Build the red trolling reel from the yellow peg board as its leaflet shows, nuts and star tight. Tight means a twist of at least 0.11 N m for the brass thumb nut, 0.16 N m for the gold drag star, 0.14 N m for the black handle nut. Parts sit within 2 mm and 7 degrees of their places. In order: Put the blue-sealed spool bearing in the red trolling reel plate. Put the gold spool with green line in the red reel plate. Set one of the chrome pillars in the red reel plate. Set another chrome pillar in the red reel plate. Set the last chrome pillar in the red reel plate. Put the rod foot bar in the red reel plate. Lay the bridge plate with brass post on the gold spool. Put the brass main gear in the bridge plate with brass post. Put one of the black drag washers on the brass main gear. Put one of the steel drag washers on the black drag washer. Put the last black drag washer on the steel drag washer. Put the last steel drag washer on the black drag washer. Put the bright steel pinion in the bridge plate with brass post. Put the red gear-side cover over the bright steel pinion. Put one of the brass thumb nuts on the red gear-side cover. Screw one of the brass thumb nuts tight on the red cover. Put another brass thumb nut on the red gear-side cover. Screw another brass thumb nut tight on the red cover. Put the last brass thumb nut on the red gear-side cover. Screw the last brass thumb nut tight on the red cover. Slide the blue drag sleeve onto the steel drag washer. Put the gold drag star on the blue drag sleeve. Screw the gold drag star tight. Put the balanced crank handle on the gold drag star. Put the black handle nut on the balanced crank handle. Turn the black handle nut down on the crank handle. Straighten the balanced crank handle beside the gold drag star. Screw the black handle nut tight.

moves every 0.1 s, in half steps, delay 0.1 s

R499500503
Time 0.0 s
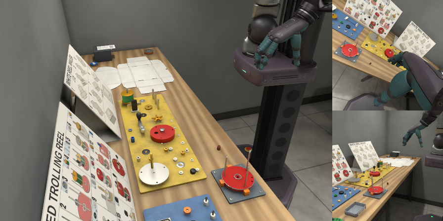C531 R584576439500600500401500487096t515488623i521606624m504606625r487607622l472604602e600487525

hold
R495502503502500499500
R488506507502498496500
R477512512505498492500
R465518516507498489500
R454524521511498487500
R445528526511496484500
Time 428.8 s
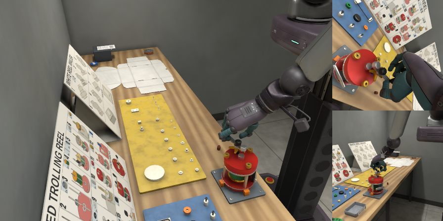C531 R546619403490592537403500474015t517526606i517567608m506544574r490540566l479539560e614491382

R480500505522500506500e462498499
R467500503515500502500
R464498498
R475500497503500501500
hold
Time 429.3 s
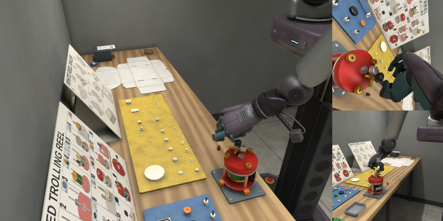C531 R541619404487587548404500474015t517526606i517567608m506544574r490540566l479539560e612493381

hold
hold
Rt501505500i501495500
hold
Rt500504500i500495500
Rt500502500i501495500
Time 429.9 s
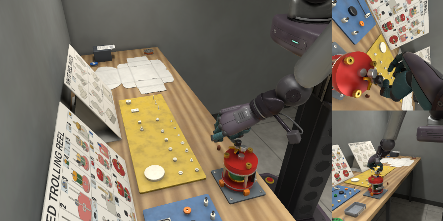C531 R540619403487587548403500474010t518529606i518564608m506544574r490540566l479539560e610493381

Ri501495500
Rt500502500i501495500
Rt500503500i500495500
Rt500504500i500495500
Rt500504500i500495500
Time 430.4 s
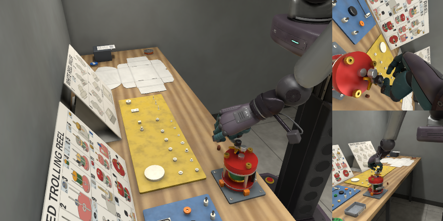C531 R540619403487587548403500474003t518533606i519557608m506544574r490540566l479539560e610493381

Rt500504500i501496500
Rt500503500
Rt500503500i500498499
R501498502t500504499i500499499
R505498485t500505500
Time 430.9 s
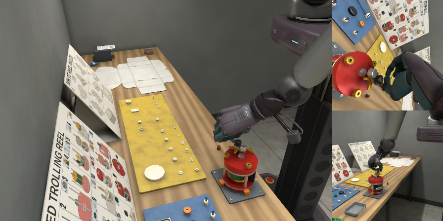C531 R540619403487587548403500474000t518538607i519551608m506544574r490540566l479539560e610493381

R512498469t500500499
R525498471t500502498i500497498m500500499r500500499l500501499
R537500487m500500497r500500497l500501498
R548500499t502504498i501495497l501500497e533494501
R555504507t504504498i501494496m500500497r500500497l501500497
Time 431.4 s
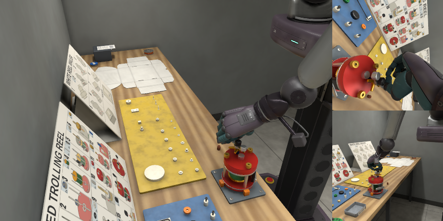C531 R542618400487586548403500474000t514541605i519551608m507544573r490540565l479539559e609491382

R559506509m500500497r500500497
R558508512i501493497m500500497r500500497l500500498
R546508522i502489495m500500497r500500497l500500498
R519506528i502490494m500500497r500500497l500501498
R465504516m500500497r500501497l500501498e498520492
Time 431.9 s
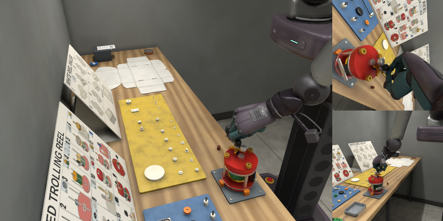C531 R551618403487587548403500475000t517543604i519554609m507544568r490540560l479539555e616490382

R419502497m500500497l500501498e454518493
R421500473l500501498
R455498459m500501498r499501499
R504498467l500501499
R534498487t501503500i501495497m500501498r500501498l500501499
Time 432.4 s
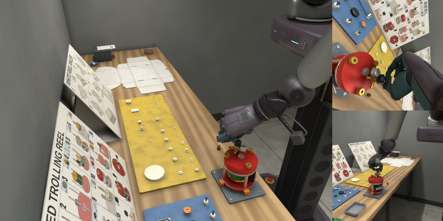C531 R541619401487587548403500474000t517541604i519551608m507544564r490541557l478541552e610492381

R548502499t502501500i500497498m499500500r500501500l501500500
R556506508t503502499i501495497m500500502r500501501l501500501e541502499
R560508511t504502499i502493496m500500501r500501501
R559510513i502492496r500501500
R547510523r500501499l500500499
